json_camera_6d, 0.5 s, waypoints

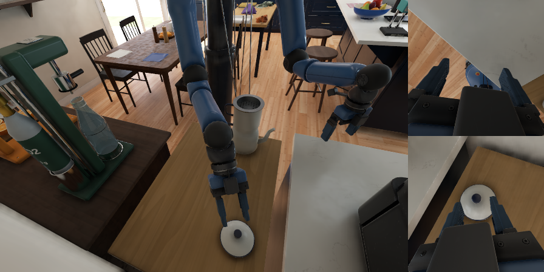R 82 216 487, 20 98 2, -97 20 -11, 50. L 495 -8 676, 7 71 70, -97 21 -11, 94. Base. Camera 582, -7 -71 -70
{"right": {"position": [0.082, 0.216, 0.487], "rotation": [0.113, -0.004, -0.994, -0.973, 0.203, -0.112], "gripper": 0.050}, "left": {"position": [0.495, -0.008, 0.676], "rotation": [0.224, 0.675, -0.703, -0.972, 0.206, -0.112], "gripper": 0.094}, "base": [0.000, 0.000, 0.000]}

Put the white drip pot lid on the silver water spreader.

{"right": {"position": [0.090, 0.259, 0.489], "rotation": [0.115, -0.006, -0.993, -0.972, 0.203, -0.114], "gripper": 0.010}, "left": {"position": [0.495, -0.008, 0.676], "rotation": [0.224, 0.676, -0.702, -0.972, 0.205, -0.112], "gripper": 0.094}, "base": [0.000, 0.000, -0.001]}
